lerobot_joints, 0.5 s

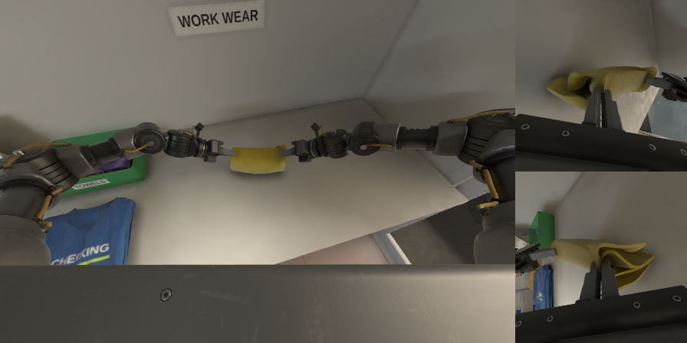R joints 82 41 -114 103 -11 -2 -49, 567 -103 135, 31 73 -61, 34 -68 -65, 4. L joints 64 43 -82 102 -33 -5 -58, 566 102 136, 31 -73 -61, -33 -68 65, 4. Torso joints 764. Base. Head 0 56. Camera 121 0 668, 56 0 -83, 0 -100 0
{"right_j1.pos": 82.4, "right_j2.pos": 41.2, "right_j3.pos": -113.6, "right_j4.pos": 102.9, "right_j5.pos": -11.0, "right_j6.pos": -1.5, "right_j7.pos": -48.9, "right_grip.pos": 4, "left_j1.pos": 63.7, "left_j2.pos": 43.0, "left_j3.pos": -81.5, "left_j4.pos": 102.2, "left_j5.pos": -32.6, "left_j6.pos": -4.6, "left_j7.pos": -57.5, "left_grip.pos": 4, "t1.pos": 764.1, "forward.pos": 0.0, "left.pos": 0.0, "turn_left.pos": 0.0, "pan.pos": -0.1, "tilt.pos": 56.0}

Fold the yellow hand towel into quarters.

{"right_j1.pos": 80.8, "right_j2.pos": 42.4, "right_j3.pos": -115.5, "right_j4.pos": 107.0, "right_j5.pos": -8.0, "right_j6.pos": -5.9, "right_j7.pos": -50.8, "right_grip.pos": 0, "left_j1.pos": 60.7, "left_j2.pos": 44.8, "left_j3.pos": -82.0, "left_j4.pos": 106.3, "left_j5.pos": -30.3, "left_j6.pos": -7.8, "left_j7.pos": -58.9, "left_grip.pos": 0, "t1.pos": 765.0, "forward.pos": 0.0, "left.pos": 0.0, "turn_left.pos": 0.0, "pan.pos": 0.0, "tilt.pos": 55.9}
